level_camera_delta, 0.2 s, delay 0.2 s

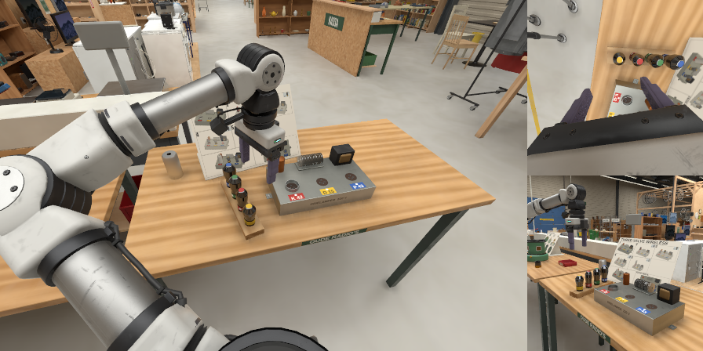R -14 339 408, -4 100 3, -65 -4 76, 86. Base. Head 6 42. Camera 591, 0 67 74, 100 0 0

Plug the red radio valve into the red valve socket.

R480518501498572518474 B500500500
